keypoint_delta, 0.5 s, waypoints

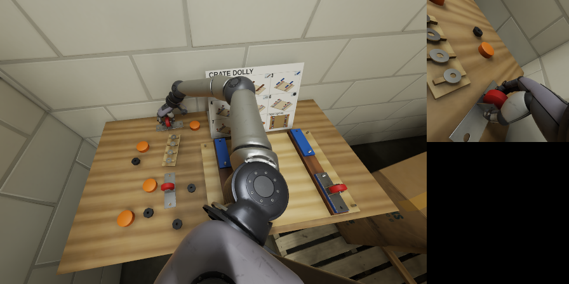R -231 566 480, 0 100 0, -97 0 -23, 28, tips 13 17 105, 20 58 106, 5 59 106, -8 34 55. Base. Head -54 57. Camera 594, 0 84 54, 100 0 0

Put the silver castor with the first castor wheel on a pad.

R500500500481499495519499504t501515497i499491498m500492498r500500497 E501500
